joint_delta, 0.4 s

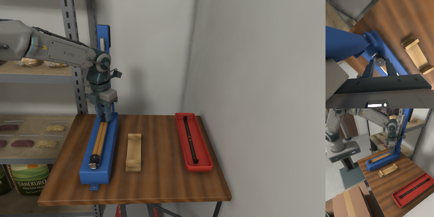R joints -32 41 17 76 -12 62 -5, 514 416 89, 2 4 -100, 82 -57 -1, 32. Torso joints 469. Base. Camera 636 -307 575, 12 84 -53, 99 -10 7

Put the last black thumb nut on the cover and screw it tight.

R572532620478425537036500 B500500500
